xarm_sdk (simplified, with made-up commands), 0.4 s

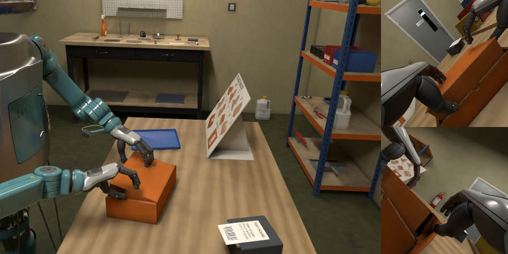R 464 -139 107, 62 28 -73, 70 23 68, 33, tips 15 21 124, 21 69 125, 4 69 125. L 459 35 96, 26 -10 -96, -90 33 -28, 66, tips 16 -8 124, 21 -89 125, 4 -90 125. Base. Camera 637 -996 657, 0 93 -38, 100 2 4
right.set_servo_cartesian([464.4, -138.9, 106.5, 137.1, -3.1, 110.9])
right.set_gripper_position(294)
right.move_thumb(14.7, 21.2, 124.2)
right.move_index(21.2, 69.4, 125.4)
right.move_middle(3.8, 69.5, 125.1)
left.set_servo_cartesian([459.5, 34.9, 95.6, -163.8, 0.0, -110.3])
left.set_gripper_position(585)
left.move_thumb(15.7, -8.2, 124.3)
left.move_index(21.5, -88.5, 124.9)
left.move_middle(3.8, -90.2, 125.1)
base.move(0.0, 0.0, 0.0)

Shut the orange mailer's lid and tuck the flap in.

right.set_servo_cartesian([426.8, -187.6, 130.6, 133.6, -1.8, 108.1])
right.set_gripper_position(229)
right.move_thumb(16.0, 28.0, 123.7)
right.move_index(21.2, 64.5, 124.9)
right.move_middle(3.8, 66.7, 125.1)
left.set_servo_cartesian([438.4, 40.8, 76.4, -158.0, -0.2, -110.2])
left.set_gripper_position(571)
left.move_thumb(15.5, -6.5, 124.3)
left.move_index(21.5, -86.9, 125.5)
left.move_middle(4.5, -85.7, 124.6)
base.move(0.1, 0.1, 0.0)
